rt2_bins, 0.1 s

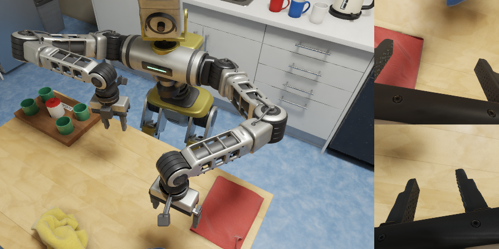R 313 -61 981, 0 0 -100, -25 97 0, 50. L 512 256 967, 0 0 -100, -6 -100 0, 110. Base. Camera 832 422 1691, -64 -27 -72, -40 92 1

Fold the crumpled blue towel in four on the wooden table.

0 128 128 128 128 128 128 139 135 124 129 128 128 127 0 128 128 128
